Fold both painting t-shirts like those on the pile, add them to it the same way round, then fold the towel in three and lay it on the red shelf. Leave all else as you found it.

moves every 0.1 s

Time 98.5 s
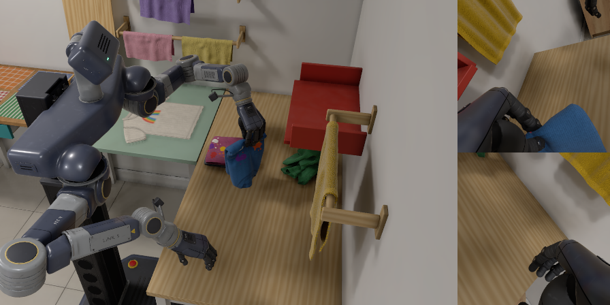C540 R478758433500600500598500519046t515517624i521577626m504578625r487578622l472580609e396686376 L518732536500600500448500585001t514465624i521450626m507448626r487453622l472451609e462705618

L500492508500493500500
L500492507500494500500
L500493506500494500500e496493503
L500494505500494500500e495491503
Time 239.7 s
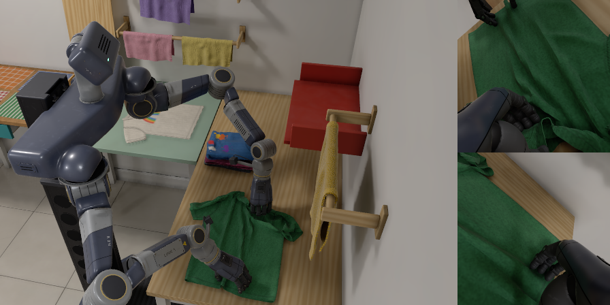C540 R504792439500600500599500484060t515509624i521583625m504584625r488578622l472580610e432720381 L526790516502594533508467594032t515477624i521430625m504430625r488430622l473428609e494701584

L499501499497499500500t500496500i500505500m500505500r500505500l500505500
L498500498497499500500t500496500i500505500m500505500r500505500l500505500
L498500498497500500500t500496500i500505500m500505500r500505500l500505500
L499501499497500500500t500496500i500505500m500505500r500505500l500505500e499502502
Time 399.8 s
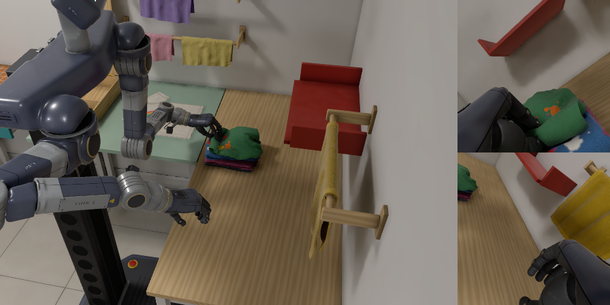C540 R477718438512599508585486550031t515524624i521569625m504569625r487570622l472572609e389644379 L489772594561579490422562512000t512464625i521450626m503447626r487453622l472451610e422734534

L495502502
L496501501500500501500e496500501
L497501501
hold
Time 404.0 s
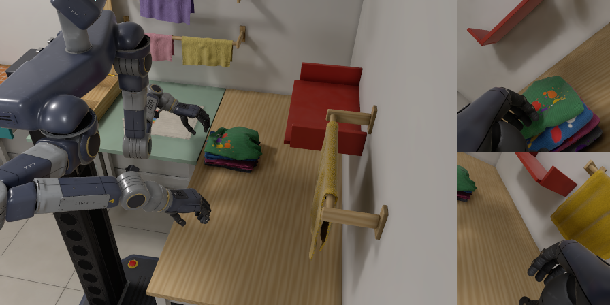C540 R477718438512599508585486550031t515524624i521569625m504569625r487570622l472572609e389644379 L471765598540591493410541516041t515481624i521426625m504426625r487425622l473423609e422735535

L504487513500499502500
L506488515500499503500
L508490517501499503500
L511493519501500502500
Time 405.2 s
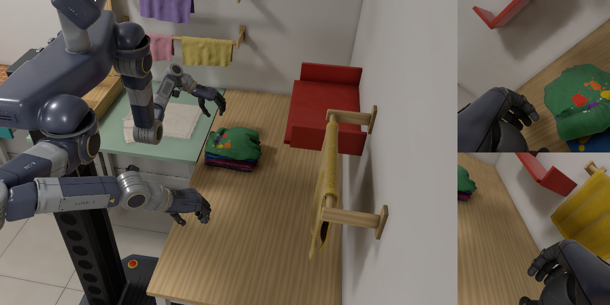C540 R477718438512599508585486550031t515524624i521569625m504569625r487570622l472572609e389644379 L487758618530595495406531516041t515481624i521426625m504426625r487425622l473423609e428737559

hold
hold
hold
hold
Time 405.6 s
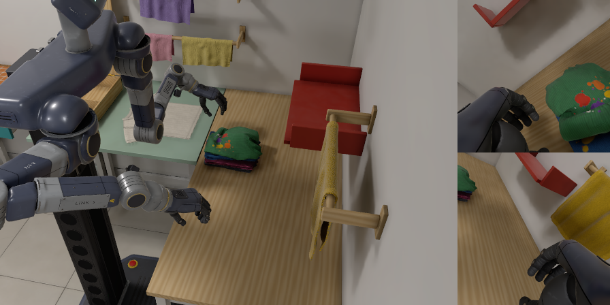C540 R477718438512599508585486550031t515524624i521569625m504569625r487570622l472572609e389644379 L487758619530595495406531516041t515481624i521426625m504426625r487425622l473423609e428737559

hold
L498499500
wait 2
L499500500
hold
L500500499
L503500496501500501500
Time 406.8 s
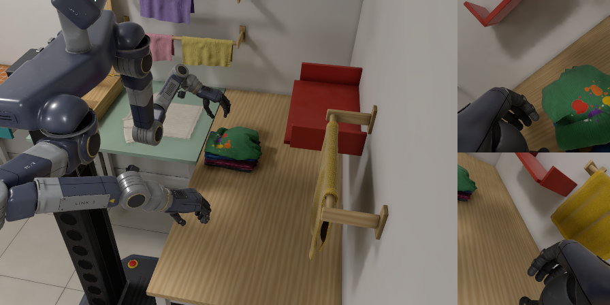C540 R477718438512599508585486550031t515524624i521569625m504569625r487570622l472572609e389644379 L491758615526596496405526516041t515481624i521426625m504426625r487425622l473423609e427737557

L512504489501500505500
L513505488501500505500
L514507487501500505500
L513510487501500505500
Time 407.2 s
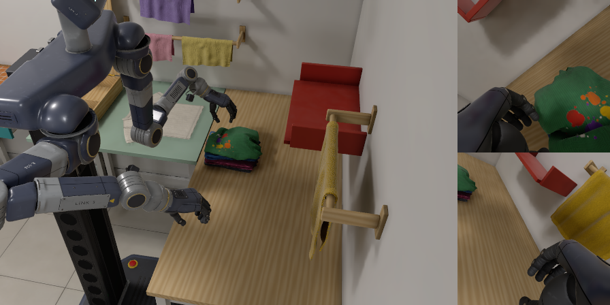C540 R477718438512599508585486550031t515524624i521569625m504569625r487570622l472572609e389644379 L497761609518598497403518516041t515481624i521426625m504426625r487425622l473423609e426737556

L512513488501500505500
L509515491501500505500
L505515495500500504500
L502515498500499502500
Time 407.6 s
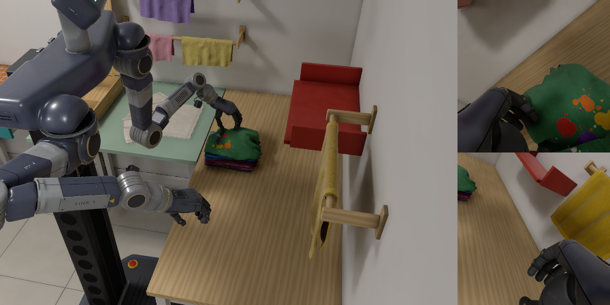C540 R477718438512599508585486550031t515524624i521569625m504569625r487570622l472572609e389644379 L501767605511599498402511516040t515481624i521426625m504426625r487425622l473423609e426737555

L500514500
L499513500
L498511500
L499506501
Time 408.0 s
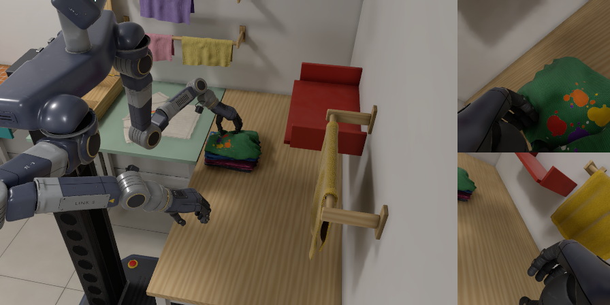C540 R477718438512599508585486550031t515524624i521569625m504569625r487570622l472572609e389644379 L501773605510599499402510516040t515481624i521426625m504426625r487425622l473423609e425737554

L499502501
hold
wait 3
Lt500501500i500499500m500499500r500499499l500499500
Lt500510500i500490500m500491500r500490499l500491500
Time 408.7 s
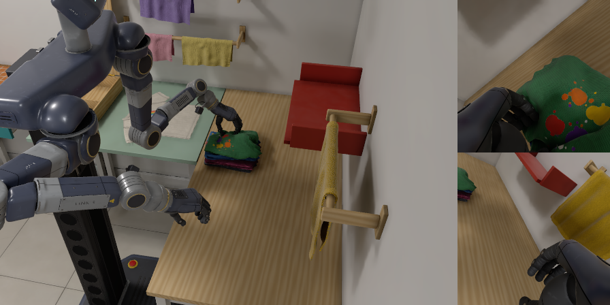C540 R477718438512599508585486550031t515524624i521569625m504569625r487570622l472572609e389644379 L501774605510599499402510516041t515481624i521426625m504425625r487425622l473423609e425737554

Lt500521500i500479500m500483500r500482500l500487500
L498500501t500526499i500474499m500482500r500483500l500486498
L497500501t500523498i500478498r500488500
Lt500515497i500487497l500494498
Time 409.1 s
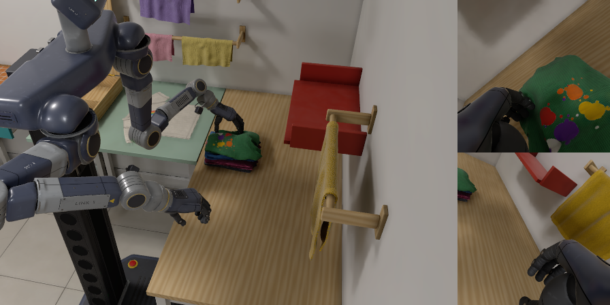C540 R477718438512599508585486550031t515524624i521569625m504569625r487570622l472572609e389644379 L501774605510599499402510516089t515507624i521399625m504407625r487406622l473409609e425737554

L498500500t500502500i500496499m500501500r500501500l499496499
Lt500486503i500508502m500504500r500505500l499499500
L498500500t500474503i500515503m500506499
Lt501469502i500518503m500507500
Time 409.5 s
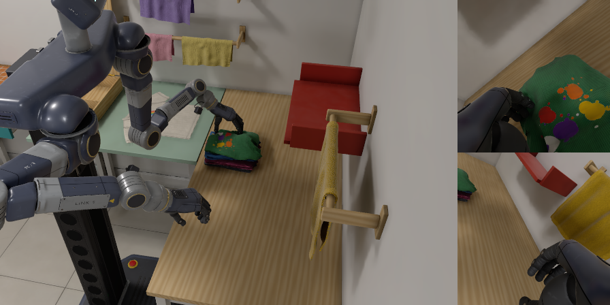C540 R477718438512599508585486550031t515524624i521569625m504569625r487570622l472572609e389644379 L501774605510599499402510516078t515499626i521403626m504409625r487409622l472407608e425737553

L498500501t501479500l500501501
L498500501t501492499i500506500m500504500r500504500l500504501
L498500501t500498498i500507498m500507499r500507500l500507501
Li500508498m500510499r500514500l500512500
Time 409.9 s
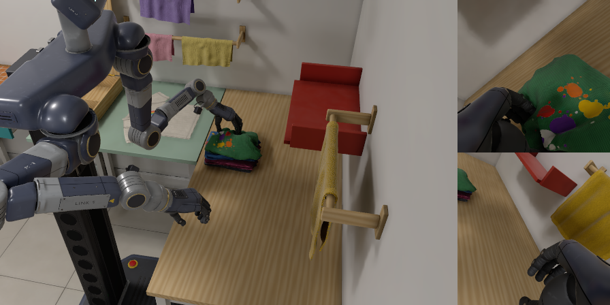C540 R477718438512599508585486550031t515524624i521569625m504569625r487570622l472572609e389644379 L500774605510599499402510516050t516480625i521415626m504416625r487413622l473414610e425737553

Lt499501499i500505499m500508500
L499500500i500503500m500506501r500510500l500508498
Li500502500m500504501r500506500
Lr500504500l500503500
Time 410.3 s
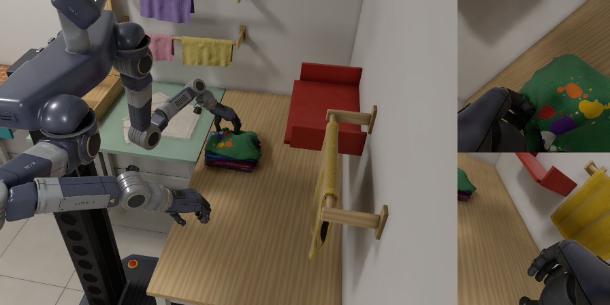C540 R477718438512599508585486550031t515524624i521569625m504569625r487570622l472572609e389644379 L500774605510599499402510516044t515481624i521421625m504425625r487426622l473425609e425737553

Li500502500m500503500r500503500l500503500
hold
Lr500502500
Li500502500l500501500
Lm500501500l500501500
Lr500501500
Lm500502500l500501500
Lr500501500
hold
Lr500501500l500501500
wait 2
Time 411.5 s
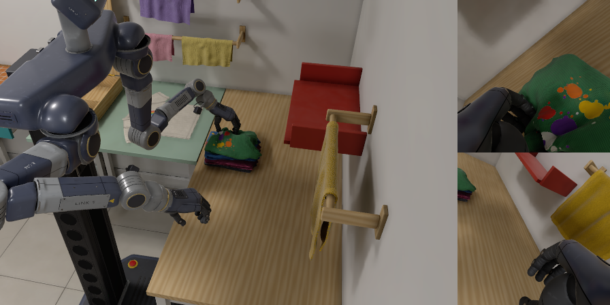C540 R477718438512599508585486550031t515524624i521569625m504569625r487570622l472572609e389644379 L500774605510599499402510516041t515482624i520423625m504429626r487432622l473429609e425737553

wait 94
L499499500
L498498500
L498497500
L499497501
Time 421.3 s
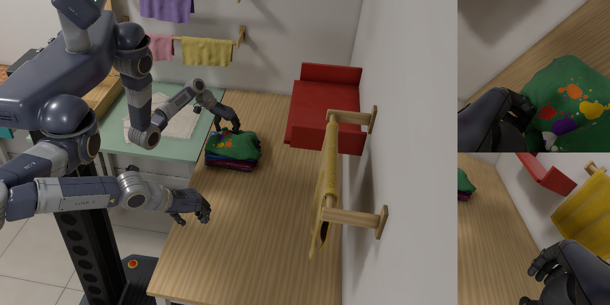C540 R477718438512599508585486550031t515524624i521569625m504569625r487570622l472572609e389644379 L500773605510599499402510516041t515482624i520423625m504429626r487432622l473429609e425737553

L499497501
hold
L498498501t500499500
L498497501
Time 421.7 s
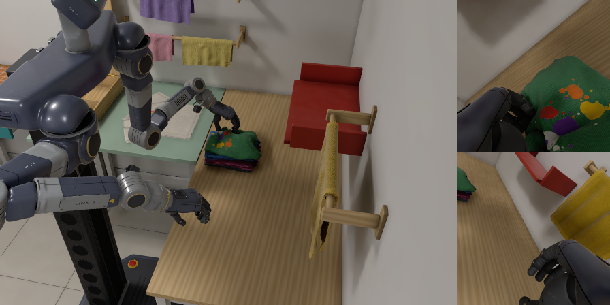C540 R477718438512599508585486550031t515524624i521569625m504569625r487570622l472572609e389644379 L499772605510599499402510516041t515481624i520423625m504429626r487432622l473429609e425737553

L499497500
L499497500i501501500
Lm500501500l500501500
L498498501
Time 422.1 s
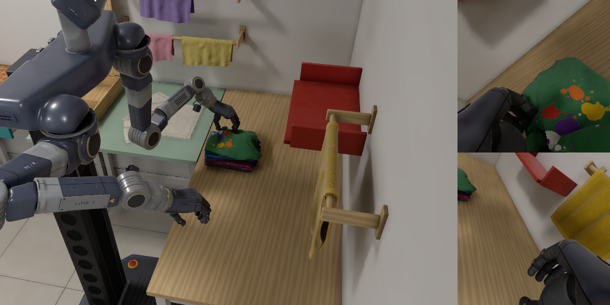C540 R477718438512599508585486550031t515524624i521569625m504569625r487570622l472572609e389644379 L499771605510599499402510516040t515481624i521424625m504429626r487432622l473430609e425737553

Li500501500r500501500
Lt500499500
hold
Lm500501500
Li500501500
Ll500501500
Lt500499500
Lr500501500
hold
Li500501500m500501500
hold
L499499500
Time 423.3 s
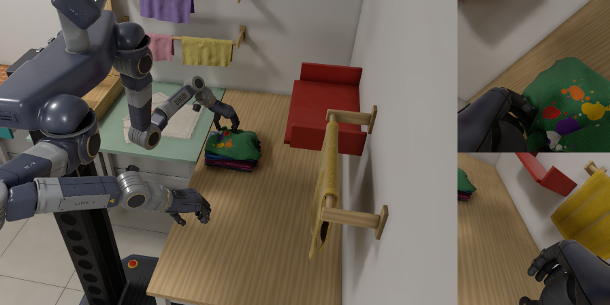C540 R477718438512599508585486550031t515524624i521569625m504569625r487570622l472572609e389644379 L499771605510599499402510516037t515480624i521426625m504431626r487434622l473431609e425737553

L499498500t500505501i500495501m500494501r500493501l499494501
L498498500t500515501i500485501m500483501r500482502l499482500
L498498501t500521500i500480500m500475500r500476501l498474497
L498497501t500517499i500484499l500480496
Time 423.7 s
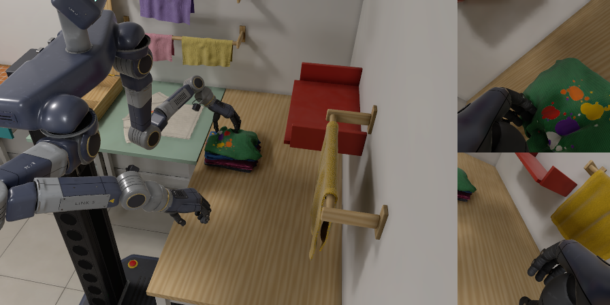C540 R477718438512599508585486550031t515524624i521569625m504569625r487570622l472572609e389644379 L499770605510599499402510516072t515496625i521409626m504410627r487413623l471409608e425737553

L498497501m500489499r500487498l501490497
L498497501m500496499r500492498l501496499
Lr500495499l501499500
L498498500
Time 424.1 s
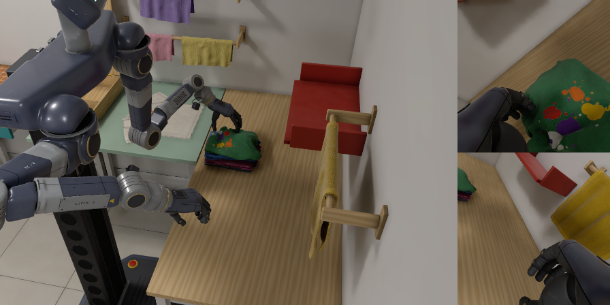C540 R477718438512599508585486550031t515524624i521569625m504569625r487570622l472572609e389644379 L498769605510599499402510516084t515502624i521404626m504404625r487403622l473403606e425737553

L498496500
L498495500
L498495501
L498496501
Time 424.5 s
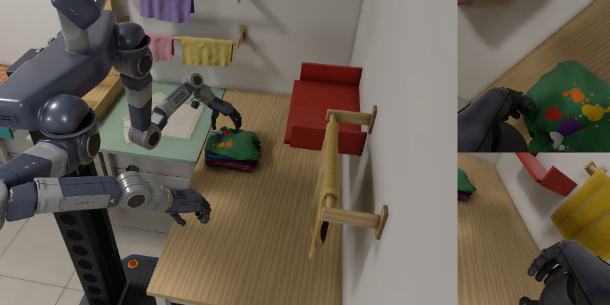C540 R477718438512599508585486550031t515524624i521569625m504569625r487570622l472572609e389644379 L498767605510599499402510516084t515503624i521404626m504404625r487403622l473403606e425737553

L498495501
L498495501
L498495501
L498496500
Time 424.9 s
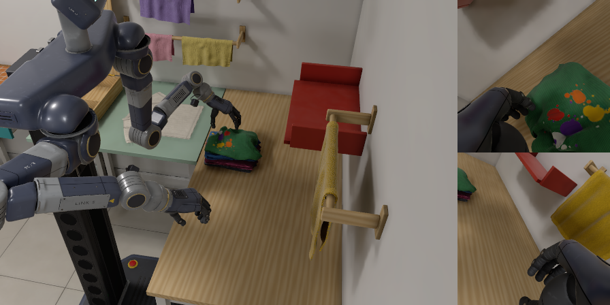C540 R477718438512599508585486550031t515524624i521569625m504569625r487570622l472572609e389644379 L497765606510599499402510516084t515503624i521404626m504404625r487403622l473403606e425737554

hold
L499499500
L499499501
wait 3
L499499502t500491500i500508500m500508500r500508500l500506502
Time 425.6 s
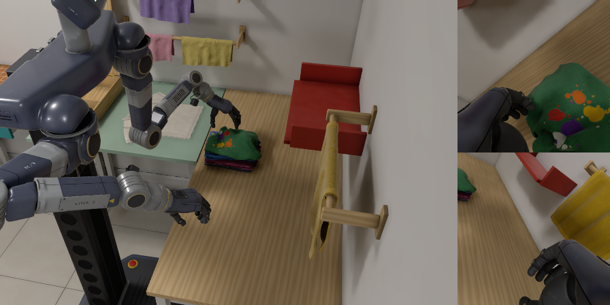C540 R477718438512599508585486550031t515524624i521569625m504569625r487570622l472572609e389644379 L497765606510599499402510516083t515502624i521404626m504404625r487403622l473403606e425737554

L498498503t500487500i500511500m500512500r500512500l500509503
L497497504t500487500i500511500m500512500r500512500l500508502
L497497504t500488500i500511500m500512500r500512500l500513501
L498498504t500489500i500511500m500512500r500512500l500513500
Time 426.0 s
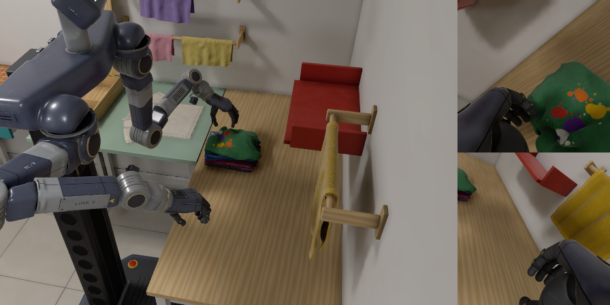C540 R477718438512599508585486550031t515524624i521569625m504569625r487570622l472572609e389644379 L496764607510599499402510516052t515486624i521419626m504420626r487419622l473418609e426737555

L498498504t500498500i500501500m500501500r500505500l500505500
L497499504t501488498i500506499m500503499r500505500l500503500
L497499503499501500500t500498500i500504500m500503500
L498499503t500501500i500502500m500502500
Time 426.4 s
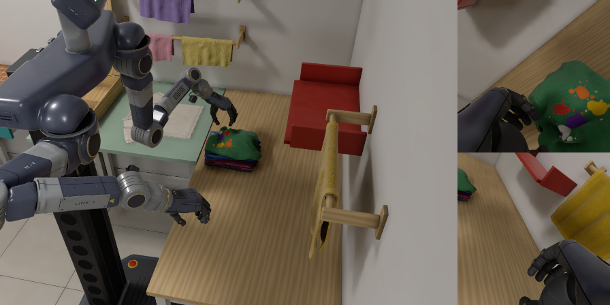C540 R477718438512599508585486550031t515524624i521569625m504569625r487570622l472572609e389644379 L496763609510599498402510517038t516479624i521426625m504425625r487426622l473423609e427737556

L498500504t500490498i500507499m500504499
L498501503t500501500i500501500m500501500
L498502503t500492499i500505499m500503499
L498502502t499505501i500498500m500500501
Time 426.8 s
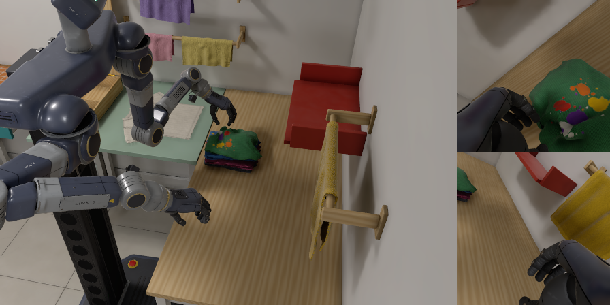C540 R477718438512599508585486550031t515524624i521569625m504569625r487570622l472572609e389644379 L495764610510599498402510517032t515475623i521429625m504427625r487426622l473424609e427737557

L498503502i500498500
L498506501
L499507500
L499508500
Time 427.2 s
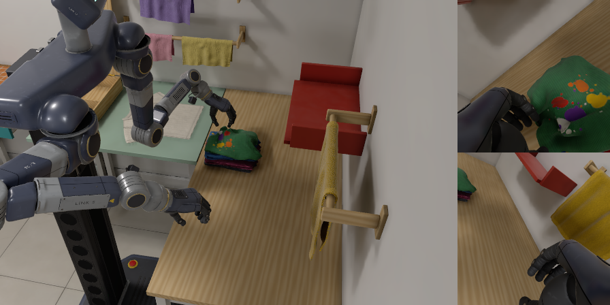C540 R477718438512599508585486550031t515524624i521569625m504569625r487570622l472572609e389644379 L495767610510599498402510517038t515479624i521427625m504427626r487426622l473424609e427737556

L499508500
L499508500
L499507501
L499507501
